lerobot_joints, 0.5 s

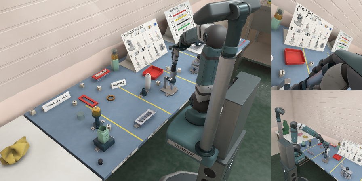R joints 44 -8 130 18 4, 387 -287 254, 6 0 -100, 69 -72 4, 15, tips 14 29 124, 24 59 126, 6 59 125. Torso joints 609. Base. Camera -285 953 1058, 50 -63 -60, -78 -62 0
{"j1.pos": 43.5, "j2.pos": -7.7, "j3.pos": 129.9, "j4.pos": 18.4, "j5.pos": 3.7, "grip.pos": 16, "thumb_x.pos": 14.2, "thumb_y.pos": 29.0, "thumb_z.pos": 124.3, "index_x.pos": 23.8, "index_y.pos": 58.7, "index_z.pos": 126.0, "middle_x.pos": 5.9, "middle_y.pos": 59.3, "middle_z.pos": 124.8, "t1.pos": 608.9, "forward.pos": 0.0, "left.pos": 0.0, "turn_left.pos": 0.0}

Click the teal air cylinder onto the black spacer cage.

{"j1.pos": 43.5, "j2.pos": -6.4, "j3.pos": 131.3, "j4.pos": 15.6, "j5.pos": 3.8, "grip.pos": 0, "thumb_x.pos": 16.9, "thumb_y.pos": 49.3, "thumb_z.pos": 118.1, "index_x.pos": 21.8, "index_y.pos": 46.3, "index_z.pos": 121.6, "middle_x.pos": 5.6, "middle_y.pos": 51.4, "middle_z.pos": 121.0, "t1.pos": 609.0, "forward.pos": 0.1, "left.pos": 0.0, "turn_left.pos": 0.0}
